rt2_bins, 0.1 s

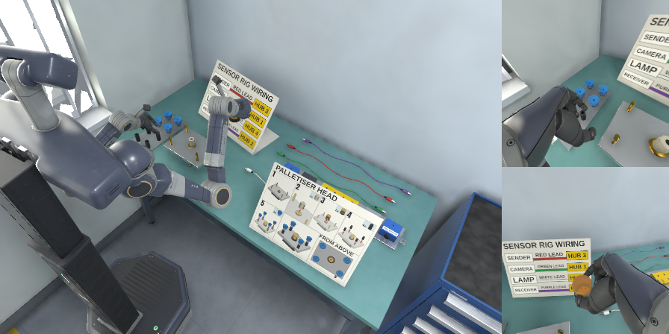R 615 -226 308, 35 49 -80, 81 -59 -1, 23, tips 13 20 124, 15 72 125, 6 45 63, -10 43 56, -22 42 51. L 503 122 136, 39 -35 -85, -67 -74 0, 23, tips 15 -20 124, 15 -74 126, 6 -44 74, -10 -40 66, -21 -39 60. Base. Camera -296 -754 1176, 59 29 -76, 48 -88 4

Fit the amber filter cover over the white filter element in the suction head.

0 121 148 120 129 126 152 234 128 128 128 128 128 128 128 128 128 128 128 128 128 128 128 123 145 125 128 128 138 193 128 128 128 128 128 128 128 128 128 128 128 128 128 128 128 128 128 128
